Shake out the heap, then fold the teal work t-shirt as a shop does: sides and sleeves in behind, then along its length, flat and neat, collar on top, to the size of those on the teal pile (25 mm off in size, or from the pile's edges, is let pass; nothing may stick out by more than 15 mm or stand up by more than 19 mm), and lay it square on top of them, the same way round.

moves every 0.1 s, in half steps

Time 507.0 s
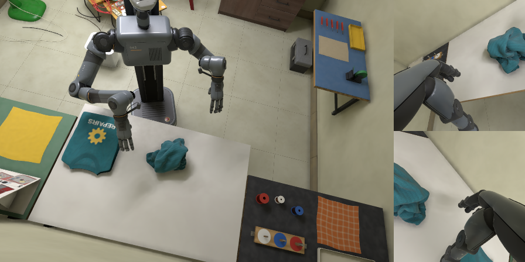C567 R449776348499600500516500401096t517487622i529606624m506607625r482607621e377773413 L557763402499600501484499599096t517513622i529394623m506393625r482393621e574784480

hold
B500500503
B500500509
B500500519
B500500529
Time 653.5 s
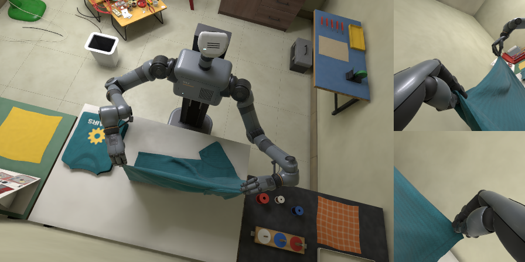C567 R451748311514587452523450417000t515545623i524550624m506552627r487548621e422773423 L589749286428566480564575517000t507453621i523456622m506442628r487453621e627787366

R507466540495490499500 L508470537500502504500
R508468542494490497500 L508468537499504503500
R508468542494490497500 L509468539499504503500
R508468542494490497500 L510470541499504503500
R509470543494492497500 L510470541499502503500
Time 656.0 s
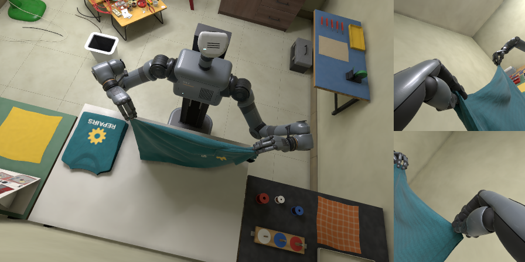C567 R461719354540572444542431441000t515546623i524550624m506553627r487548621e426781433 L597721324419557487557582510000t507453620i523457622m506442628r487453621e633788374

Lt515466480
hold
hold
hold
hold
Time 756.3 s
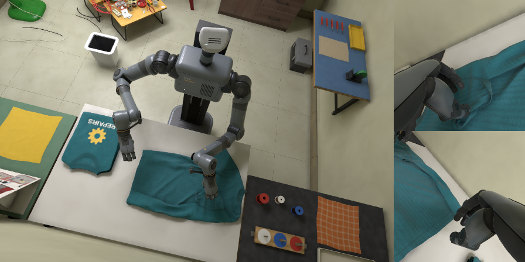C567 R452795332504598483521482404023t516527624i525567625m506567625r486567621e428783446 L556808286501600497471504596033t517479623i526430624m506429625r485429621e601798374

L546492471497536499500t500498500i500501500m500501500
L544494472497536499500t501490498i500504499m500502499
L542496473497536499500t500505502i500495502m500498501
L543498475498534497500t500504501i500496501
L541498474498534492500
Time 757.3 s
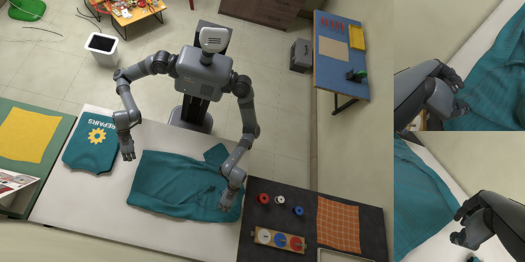C567 R452795332504598483521482404023t516527624i525567625m506567625r486567621e428783446 L578809272508599491539505592031t517477623i526429625m506430625r485429621e623791373

L534506478499536491500
L534508478498536492500
L533510481498534492500
L531510482497534490500
L529510483498534492500
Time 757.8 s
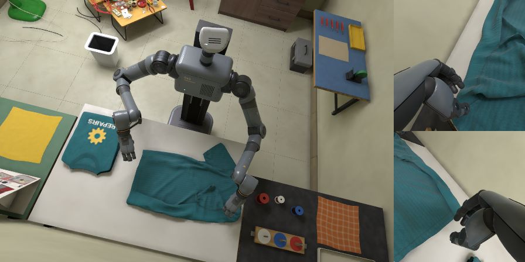C567 R452795332504598483521482404023t516527624i525567625m506567625r486567621e428783446 L587811266513598486567502574031t517477623i526429625m506430625r485429621e629785371

L523510487499526494500
L516508491500518496500
L508506498499510498500
hold
hold
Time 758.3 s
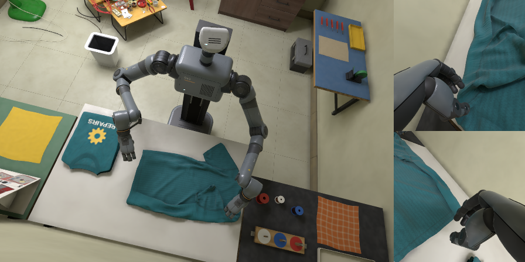C567 R452795332504598483521482404023t516527624i525567625m506567625r486567621e428783446 L590813265513598484576501565031t517477623i526429625m506430625r485429621e630782369

hold
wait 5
L502502499
L502506496
L504510495501500497500
L502510496
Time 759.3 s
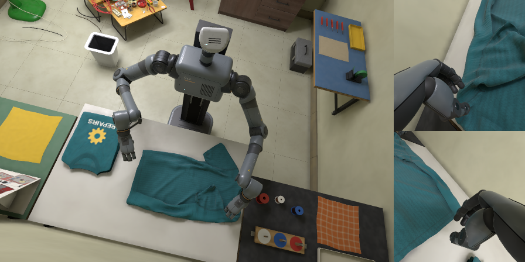C567 R452795332504598483521482404023t516527624i525567625m506567625r486567621e428783446 L591814264514598484576500565031t517477623i526429625m506430625r485429621e630782369

L502510496
L502510496
L502510496
L502510496
L502510496
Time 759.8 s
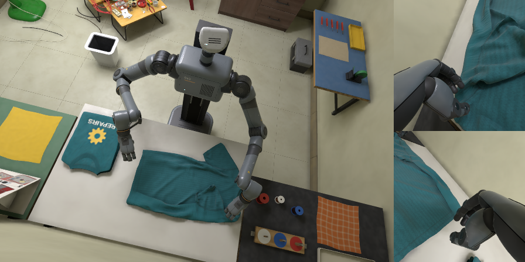C567 R452795332504598483521482404023t516527624i525567625m506567625r486567621e428783446 L592817263514598484576499565031t517477623i526429625m506430625r485429621e629782369

L501510497
L501510497
L501510497500502500500
L501510497
L502512499
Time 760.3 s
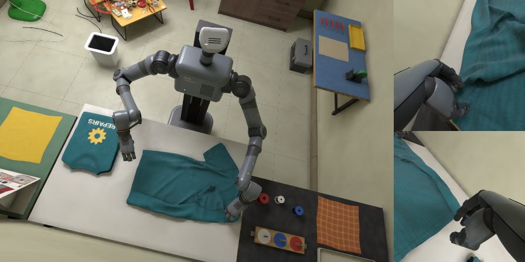C567 R452795332504598483521482404023t516527624i525567625m506567625r486567621e428783446 L592820262514598484576499565031t517477623i526429625m506430625r485429621e628782368

L502512499
L502510499
L502510499
L502510499
L502512499
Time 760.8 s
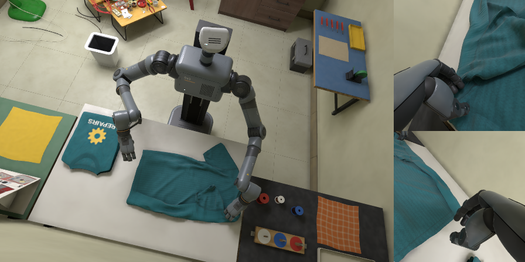C567 R452795332504598483521482404023t516527624i525567625m506567625r486567621e428783446 L592823262514598484576499565031t517477623i526429625m506430625r485429621e628783368

L502510499
L500510500
L500506500
hold
L500500500
hold
Lt500498500i500502500m500502500r500503500
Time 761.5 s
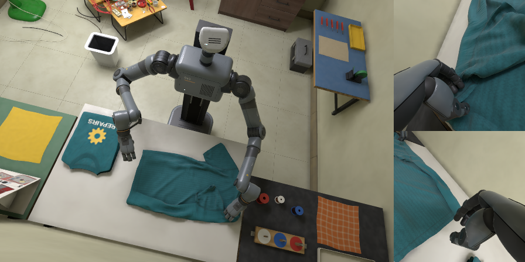C567 R452795332504598483521482404023t516527624i525567625m506567625r486567621e428783446 L593825262514598484576499565031t517477623i526429625m506430625r485429621e627784369

Lt500495500i499505500m500505500r501506500
Li499505500m500505500r501506500
Lt500496500i499506500m500505500r501506500
Lt500497500i499506500m500505500r501506499
Lt500497500i499506500m500505500r501506499
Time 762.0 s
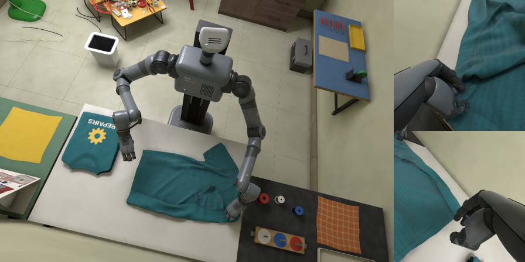C567 R452795332504598483521482404023t516527624i525567625m506567625r486567621e428783446 L593825262514598484576499565018t517471623i525437625m506437625r486438621e627784369

Lt500496500i499506500m500506500r501506500
Lt500496500i499506500m500506500
Lt500496500i499506500m500506500r500505500
Lt500496500i499507499m500506499r500506500
Lt500496500i499507499m500506500r500506500
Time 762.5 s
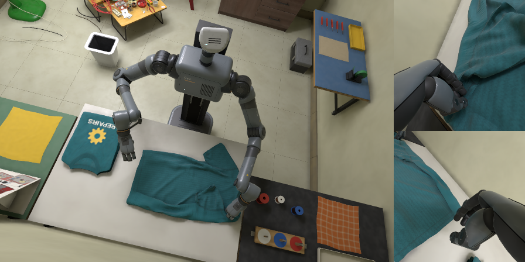C567 R452795332504598483521482404023t516527624i525567625m506567625r486567621e428783446 L593825262514598484576499565003t517465624i524447625m506446625r487446621e627784369

Lt500495500i499506499m500505500r500506500
Lt500495500m500505500
Lt500495500
Lt500494500
Lt500493499r500501500
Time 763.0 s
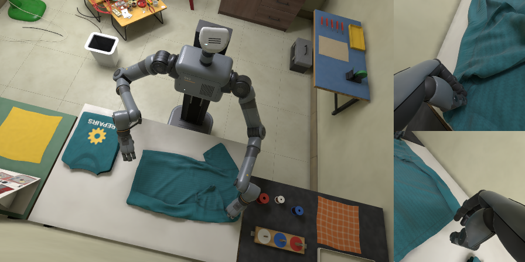C567 R452795332504598483521482404023t516527624i525567625m506567625r486567621e428783446 L593825262514598484576499565000t517462624i524450625m506452625r487452621e627784368

Lt500492499i500501499
Lt501488496i499507497m500504498
Lt503474489i499516494m500508496
L500498500t506460479i498522489m500512493
L500492500t508457474i498525486m500513492
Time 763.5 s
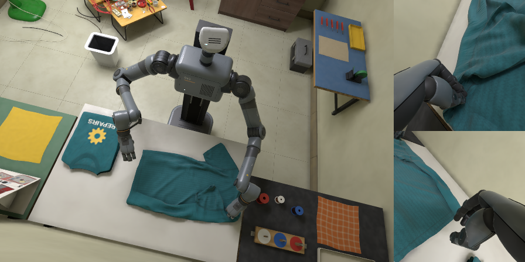C567 R452795332504598483521482404023t516527624i525567625m506567625r486567621e428783446 L593825262514598484576499565000t515458624i524451624m506452625r487453621e627784368

L501486497t508459475i498525486
L502482496
L504482495
L503484494
L505486493t502503500i500499500m500497499r500496500
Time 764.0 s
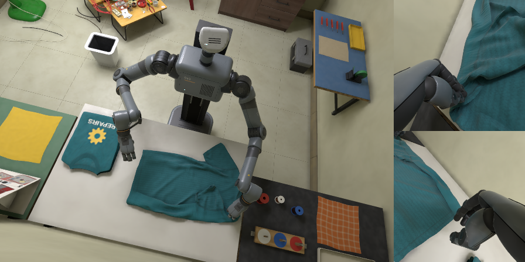C567 R452795332504598483521482404023t516527624i525567625m506567625r486567621e428783446 L593821261514598484576499565000t515456623i524451624m506451625r487453621e628782367

L507486489499498503500t501503500i500497501m500497500
L511488487i500497500m500497500
L513492486500500500500t501489496i500505498m500502499
L513494486t501492497i500504498m500502499
L510496490t501498499i500499500m500500499
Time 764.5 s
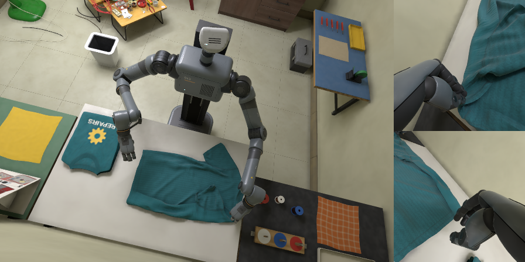C567 R452795332504598483521482404023t516527624i525567625m506567625r486567621e428783446 L596818257513598484576500565000t515458623i524450625m506449625r487449621e627779364

L508498493m500499500
Lt501497499m500500501
Lt501496499i500499500m500501500
hold
Lt501497499i500498500
Li500498500
Li500498500
Li500498500m500501500
Li500498500
Li500498500
Lt500497499m500501499
hold
hold
Lt501496499i500498500
Li500498500
Li500498500
Li500498500
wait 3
L498500501
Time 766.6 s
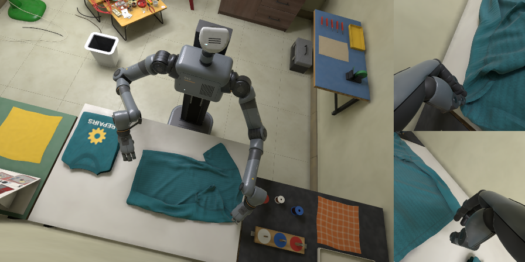C567 R452795332504598483521482404023t516527624i525567625m506567625r486567621e428783446 L597818256513598484576500565000t515460623i524450625m506449625r487449621e627779364

L496502505t500500499i501492502m500498500r500497500
L493504508t500510500i501487502m500490501r499491500
L493504508t500518500i502484501m500484501r499488500
L493504508t501517501i502481501m500486500r499485500
L492504509t501510500i501485499m500490499r499488500
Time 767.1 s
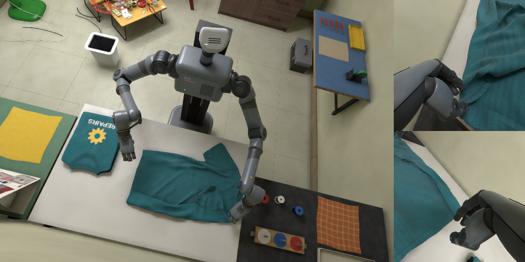C567 R452795332504598483521482404023t516527624i525567625m506567625r486567621e428783446 L595819258513598484576500565027t515476623i525432627m506433625r486434621e627780365

L492504509i501493499
L493506511i500499498
L493506511i500501499
L492504509t501500500
L494502506
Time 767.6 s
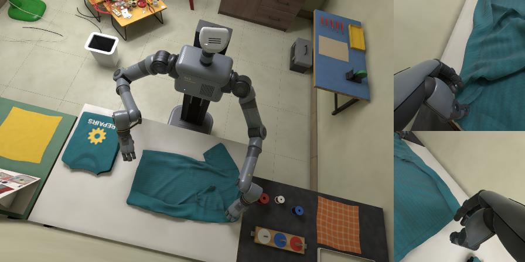C567 R452795332504598483521482404023t516527624i525567625m506567625r486567621e428783446 L593820261513598484576500565033t516478623i526429625m506430624r485429621e628782367

L496502505t501499501i500501500
hold
hold
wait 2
L501502502
L501506502
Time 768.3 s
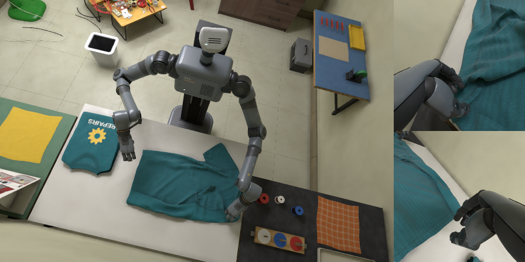C567 R452795332504598483521482404023t516527624i525567625m506567625r486567621e428783446 L592821261513598484576500565031t517477624i526429625m506430624r485429621e628782368

L501508502
L498510501
L498510501
L501510502
L501508502
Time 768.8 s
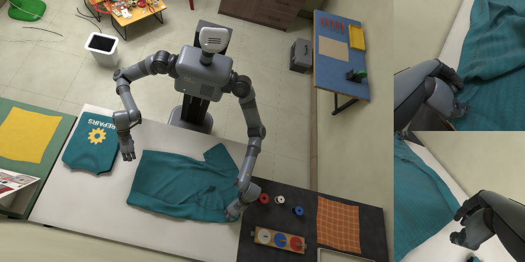C567 R452795332504598483521482404023t516527624i525567625m506567625r486567621e428783446 L593824262513598484576500565031t517477624i526429625m506430624r485429621e628783368

L500508500
L500510500
L498510501
L498510501
L500510500
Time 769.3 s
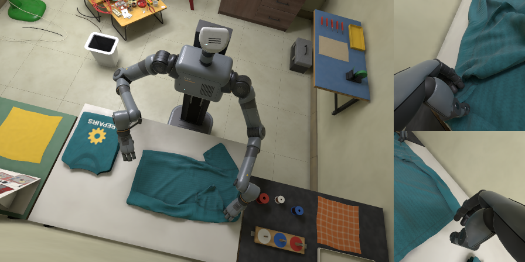C567 R452795332504598483521482404023t516527624i525567625m506567625r486567621e428783446 L592826262513598484576500565031t517477624i526430625m506430624r485429621e627784369

L500510500
L500510500
L500498500
Li500499500
L502500499
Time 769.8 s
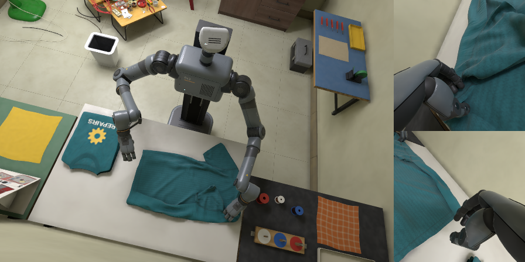C567 R452795332504598483521482404023t516527624i525567625m506567625r486567621e428783446 L592826262513598484576500565031t517477624i526430625m506430624r485429621e627784369

hold
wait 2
Lt500494500i500505500m500504501r500505500
Lm500504500
Lt500494500i499505500m500505500r500505500
Lt500494500i499505500m500506500r500505500
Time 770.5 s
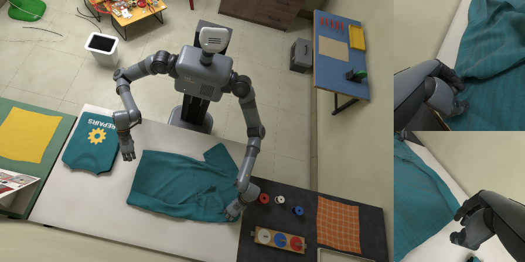C567 R452795332504598483521482404023t516527624i525567625m506567625r486567621e428783446 L592826262513598484576500565021t517472624i525434625m506434625r486434621e627784369

Lt500495500i499506500m500505500r500505500
Lt500495500i499506500m500505500r500506500
Lt500495500i499506500m500506500r500506500
Lt500494500i499507500m500505500r501506500
Lt500494500i499507500m500506500r501506500
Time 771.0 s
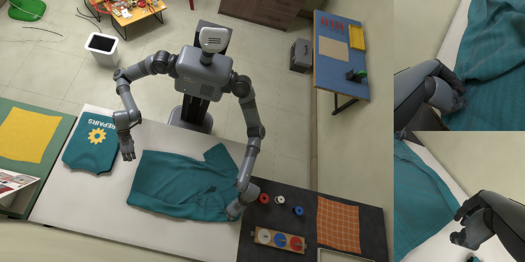C567 R452795332504598483521482404023t516527624i525567625m506567625r486567621e428783446 L592826262513598484576500565007t517465624i524442625m506442625r486442621e627784369

Lt500494499i499508499m500506499r501506500
Lt500494499i499508498m500506499r501506500
Lt500494500m500505500r501506499
Lm500504500
Lt501491497i500506498m500502499
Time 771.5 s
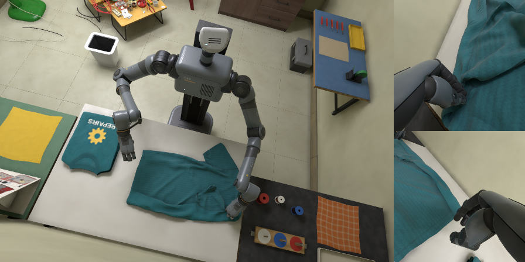C567 R452795332504598483521482404023t516527624i525567625m506567625r486567621e428783446 L592826262513598484576500565000t516459625i524449625m506450625r487452621e627784369

Lt504474488i499516493m500507496r500501500
Lt506461478i498525487m500512493
Lt508459475i498527486m500513493
hold
hold
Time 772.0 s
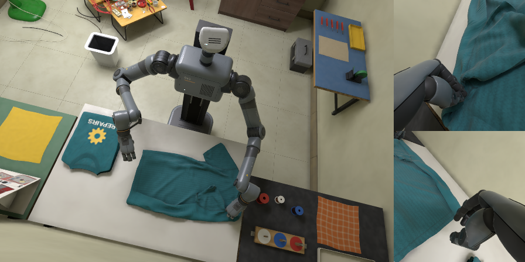C567 R452795332504598483521482404023t516527624i525567625m506567625r486567621e428783446 L592826262513598484576500565000t514454623i524451625m506449625r487453621e627784369

hold
hold
hold
hold
hold
hold
hold
hold
hold
hold
Lm500514492
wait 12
L500494500
L500486500
L502480496500502500500
L503480494
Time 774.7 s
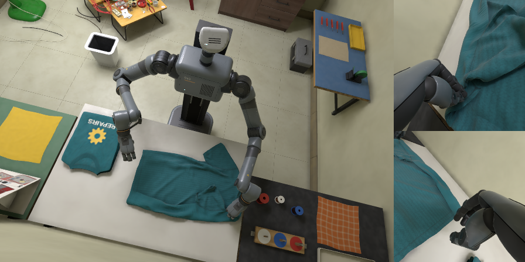C567 R452795332504598483521482404023t516527624i525567625m506567625r486567621e428783446 L593824261513598484576500565000t514454623i524451624m506449625r487453621e627783368

L505480493
L507484492
L510484490t502504501i500498501m500499500r500496500
L513486486i500496501
L511490487t501504500m500499500
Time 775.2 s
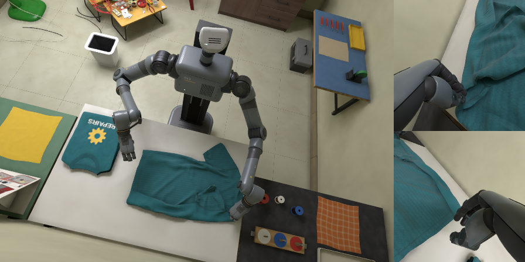C567 R452795332504598483521482404023t516527624i525567625m506567625r486567621e428783446 L595819258513598484577500564000t515458624i524448625m506448625r487449621e627780366

L508496491t501498498i500501499
Lt501494497i500504498m500501499
Lt501496498i500502499
L500500500t500497499
hold
Li500501500
L499500503t500503501i500496501m500495501r500495501
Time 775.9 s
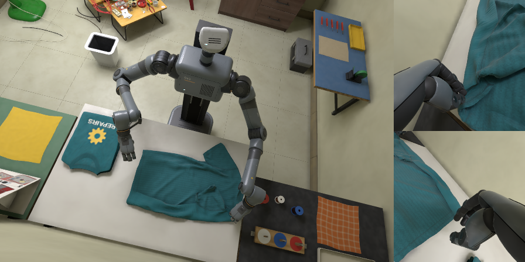C567 R452795332504598483521482404023t516527624i525567625m506567625r486567621e428783446 L596819257513598484577500564000t515458622i524447625m506448625r487448621e627779365

L499500503497500502500t500513501i501487501m500486502r499491500
L502502503496500505500t500520500i502482500m500484500r498482501
L501502506496502505500i501484500m500486499r499486500
L501502506494502506500t501509500i501492499r499491500
L501502506494500506500
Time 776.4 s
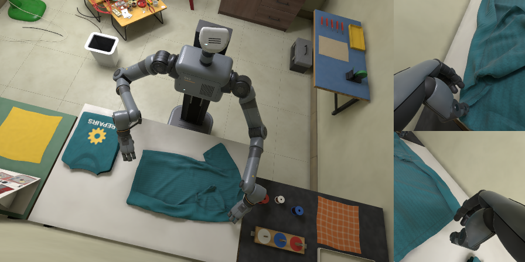C567 R452795332504598483521482404023t516527624i525567625m506567625r486567621e428783446 L596819258509598480577506564032t516477623i526429625m506429625r485430621e629781367

L501502506494502506500m500499500
L501504506495502507500i500501500m500501500
L500504504495502507500t501499500m500501500
L499504505496500505500
L500502504496500505500
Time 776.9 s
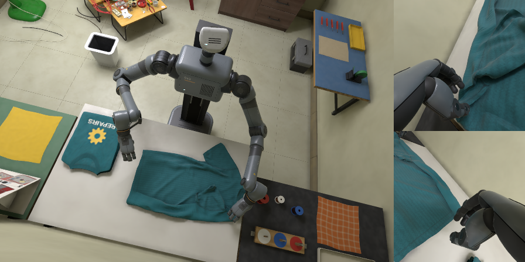C567 R452795332504598483521482404023t516527624i525567625m506567625r486567621e428783446 L596820260503597475577514562031t517477623i526429625m506429625r485430621e630784371

hold
L501500502
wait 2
L500500500
L501504502
L501508502498502501500
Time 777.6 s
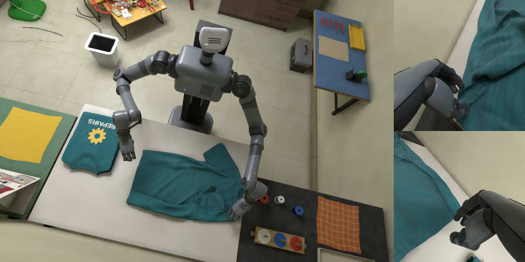C567 R452795332504598483521482404023t516527624i525567625m506567625r486567621e428783446 L596821260502597474577515562031t517477623i526429625m506430625r485430621e631785372

L499510503
L499510503
L501510502
L500496500
hold
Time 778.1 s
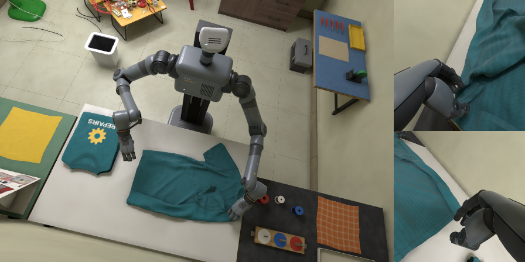C567 R452795332504598483521482404023t516527624i525567625m506567625r486567621e428783446 L596822260502596474577515561031t517477623i526429625m506430625r485430621e631785373

hold
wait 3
L500502500
L500506500
L500508500
L503510501
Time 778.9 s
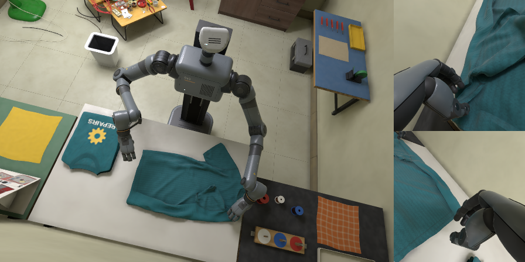C567 R452795332504598483521482404023t516527624i525567625m506567625r486567621e428783446 L596823260502596474577515561031t517477623i526429625m506430625r485430621e630785373

L503510501
L501510502
L500510500
L500510500
L500508500
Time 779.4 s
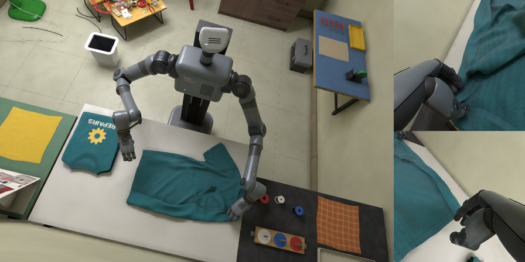C567 R452795332504598483521482404023t516527624i525567625m506567625r486567621e428783446 L596826260502597474577515561031t517477623i526430625m506430625r485430621e630786373

hold
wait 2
L497500499t500496500i500505500m500505500r500505500
L496500498r501506500
L496500498t500496500i499506500m500505500r501506500
L495500496t500497500i499506500m500505500r501506500
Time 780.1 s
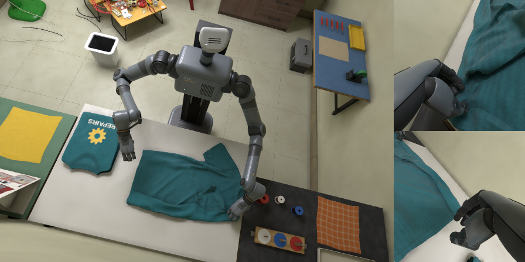C567 R452795332504598483521482404023t516527624i525567625m506567625r486567621e428783446 L596826260502597474577515561022t517473623i525435625m506434625r486435621e630786373

L495500496t500497500i499506500m500505500r501506500
L495500496t500497501i499506500m500505500r501506500
L496502498t500496501i499506500m500506500r501506499
L496502498t500495500i499506500m500506500r501506499
L496500498t500493499i499507499m500506499r501506500
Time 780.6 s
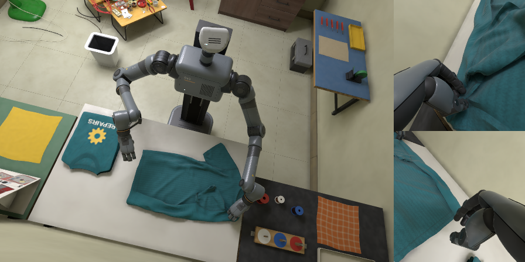C567 R452795332504598483521482404023t516527624i525567625m506567625r486567621e428783446 L594827259502597474577515561009t517469624i524444625m506443625r487445621e628786372

L496500498t500493499i499507499m500506499
Lt500494500i499506499m500505500r500505500
Lt500495500i500505499m500505500r500505500
Lt500493500m500505500
Lt501489497i499507498m500503499
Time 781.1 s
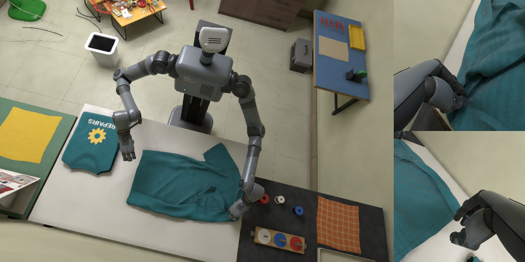C567 R452795332504598483521482404023t516527624i525567625m506567625r486567621e428783446 L594827259502596474577515561000t516465625i524449625m506449626r487452621e628786371

L502502499503500501500t503472489i499516493m500508495
Lt506458478i498525487m500513492
L500500500500500500500t507455475i498527486m500515492
Lm500514492
hold
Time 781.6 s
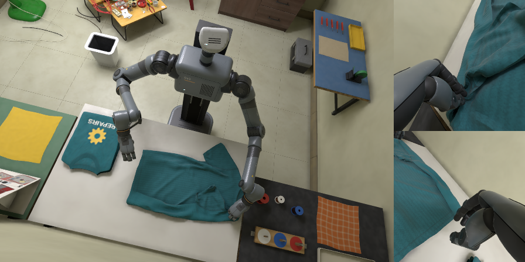C567 R452795332504598483521482404023t516527624i525567625m506567625r486567621e428783446 L594827259501597475577515562000t513460623i524451625m506449626r487453621e628786371

hold
Li498526486
L500496500
L500492500
L502488499
L504484495
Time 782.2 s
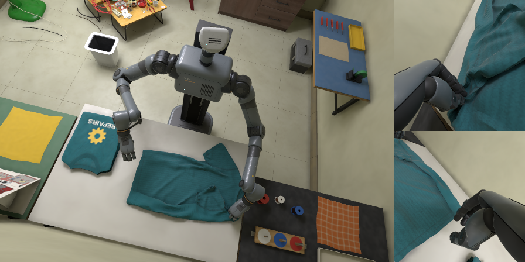C567 R452795332504598483521482404023t516527624i525567625m506567625r486567621e428783446 L594825259501597475577515562000t513460623i524451625m506449626r487453621e628785371

L506482494498498501500m500516491
L506484494
L508488491
L511488487
L511492487
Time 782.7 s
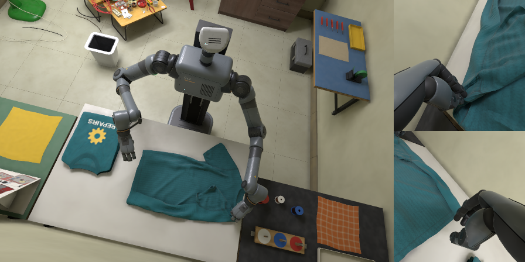C567 R452795332504598483521482404023t516527624i525567625m506567625r486567621e428783446 L596821256501597474577516562000t512458623i523453624m506448627r487453621e628783369

L508496491
L506498494
hold
hold
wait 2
L500496496
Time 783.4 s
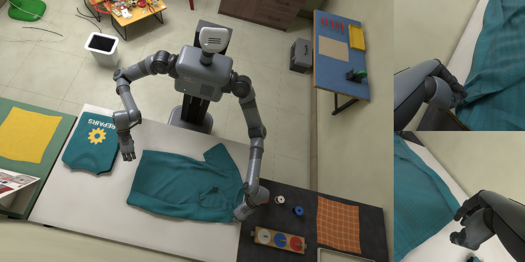C567 R452795332504598483521482404023t516527624i525567625m506567625r486567621e428783446 L597821255501597474577516562000t512458623i523453624m506448627r487453621e628782368

L499494491
L498492489
L499490487
L498492485
L497494488
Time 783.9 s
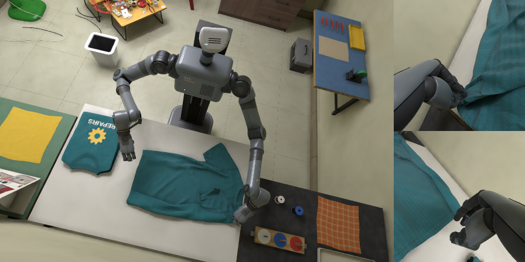C567 R452795332504598483521482404023t516527624i525567625m506567625r486567621e428783446 L597819251501597474577516562000t512458623i523453624m506448627r487453621e626780364

L499496491495500503500
L500498493491500508500
L501500495490500510500
L500502496489500513500
L500502496489502513500
